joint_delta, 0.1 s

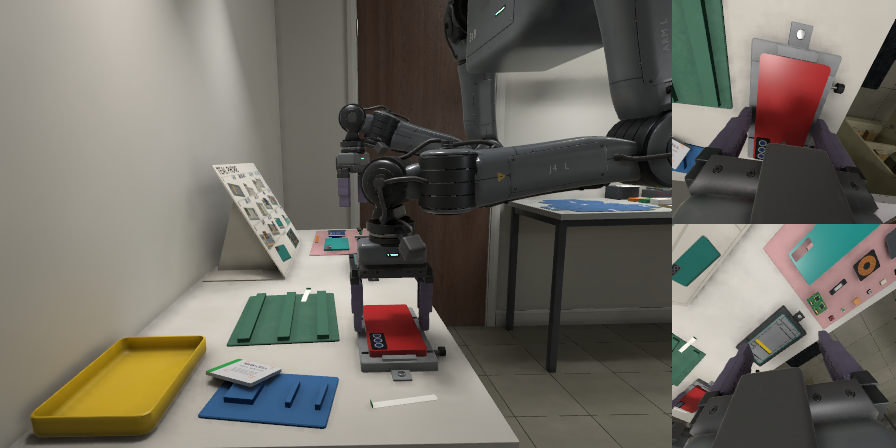R joints -15 7 -6 127 13 -112 25, 329 -250 163, 0 0 -100, -50 -87 1, 94. L joints -21 0 3 110 -30 -89 -63, 300 221 31, 0 0 -100, -100 1 0, 88. Torso joints 560. Base. Camera 377 775 273, 0 -99 -17, -100 0 -3

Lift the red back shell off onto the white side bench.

L500500500500500500500481
